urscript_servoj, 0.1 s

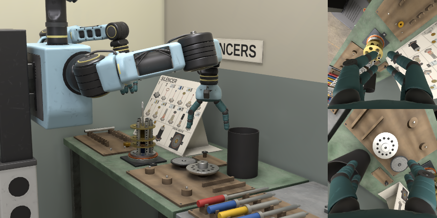R joints 108 38 -108 95 -77 82 94, 497 -155 168, 0 0 -100, -76 65 0, 107, tips 19 -61 131, 19 62 131, -19 61 131, -19 -61 131. L joints 124 66 -103 130 108 -84 -72, 379 187 250, 13 -14 -98, 71 70 0, 20, tips 19 18 131, 19 -18 131, -19 -18 131, -19 18 131. Torso joints 661. Base. Camera -391 -1379 502, 50 85 -18, 86 -51 0
servoj([1.8800, 0.6622, -1.8825, 1.6530, -1.3352, 1.4337, 1.6390]) # right
rq_move(12) # right
set_thumb([0.019, -0.061, 0.131]) # right
set_index([0.019, 0.062, 0.131]) # right
set_middle([-0.019, 0.061, 0.131]) # right
set_ring([-0.019, -0.061, 0.131]) # right
servoj([2.1555, 1.1516, -1.8036, 2.2677, 1.8847, -1.4712, -1.2605]) # left
rq_move(210) # left
set_thumb([0.019, 0.018, 0.131]) # left
set_index([0.019, -0.018, 0.131]) # left
set_middle([-0.019, -0.018, 0.131]) # left
set_ring([-0.019, 0.018, 0.131]) # left
set_torso([0.661])
set_base([0.000, 0.000, 0.0000])

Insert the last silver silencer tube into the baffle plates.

servoj([1.8768, 0.6578, -1.8833, 1.6528, -1.3366, 1.4304, 1.6430]) # right
rq_move(15) # right
set_thumb([0.019, -0.060, 0.131]) # right
set_index([0.019, 0.060, 0.131]) # right
set_middle([-0.019, 0.060, 0.131]) # right
set_ring([-0.019, -0.060, 0.131]) # right
servoj([2.1530, 1.1539, -1.8070, 2.2627, 1.8828, -1.4741, -1.2639]) # left
rq_move(209) # left
set_middle([-0.019, -0.019, 0.131]) # left
